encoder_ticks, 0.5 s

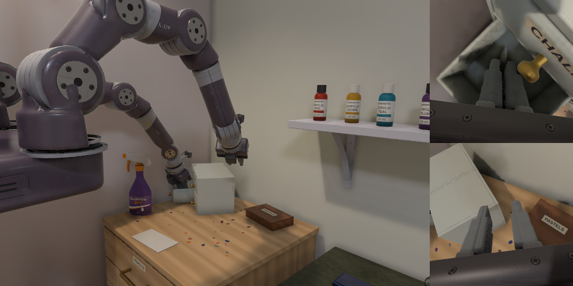R joints 0 38 44 69 -49 -31 -152, 644 -99 215, 71 39 -59, 48 -88 -1, 28. L joints -3 92 -6 56 145 -14 32, 674 188 30, 45 11 -89, -3 -99 -14, 7. Torso joints 828. Camera -141 -693 436, 74 65 -16, 66 -75 1
2044,2477,2548,2831,1486,1700,316,28,2015,3090,1984,2689,3694,1894,2415,7,828

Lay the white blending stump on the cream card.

2044,2476,2548,2831,1486,1700,316,28,2011,3069,1994,2708,3664,1896,2454,6,828
